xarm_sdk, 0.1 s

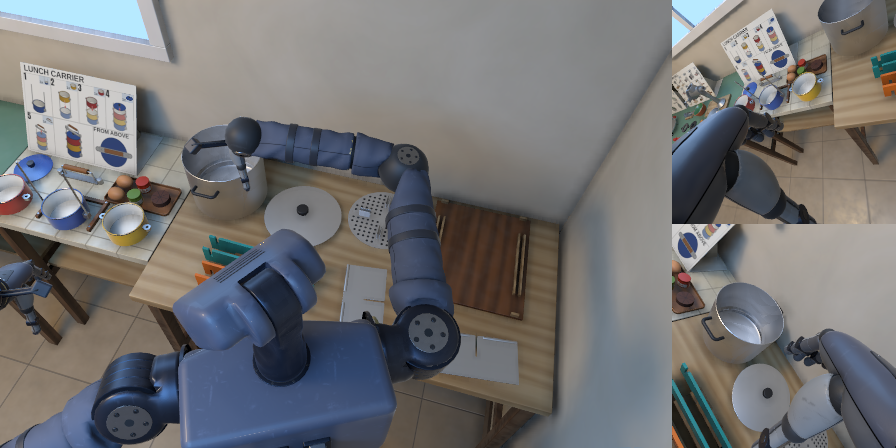R 604 21 431, 1 0 -100, 100 0 1, 96, tips 15 -12 123, 21 106 124, 4 106 125, -13 107 122, -28 104 102. L 341 447 416, 1 0 -100, -100 0 -1, 96, tips 15 12 123, 21 -106 124, 4 -106 125, -13 -107 122, -28 -104 102. Base. Camera -249 -8 1325, 58 -13 -80, -21 -98 1
right.set_servo_cartesian([603.7, 21.3, 430.7, 179.7, 0.0, 90.0])
right.set_gripper_position(850)
right.move_thumb(14.9, -12.0, 123.1)
right.move_index(21.1, 105.6, 124.2)
right.move_middle(3.9, 106.3, 125.3)
right.move_ring(-12.5, 106.7, 121.6)
right.move_little(-28.2, 104.3, 102.2)
left.set_servo_cartesian([341.3, 447.3, 416.3, -179.7, 0.0, -90.1])
left.set_gripper_position(850)
left.move_thumb(15.0, 12.0, 123.1)
left.move_index(21.1, -105.6, 124.2)
left.move_middle(4.0, -106.2, 125.3)
left.move_ring(-12.6, -106.9, 121.5)
left.move_little(-28.2, -104.4, 102.2)
base.move(0.0, 0.0, 0.0)

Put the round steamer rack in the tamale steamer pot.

right.set_servo_cartesian([609.9, 21.3, 427.8, 180.0, 0.0, 90.0])
left.set_servo_cartesian([347.5, 447.5, 414.4, -180.0, 0.0, -90.0])
base.move(36.7, 0.0, 0.0)
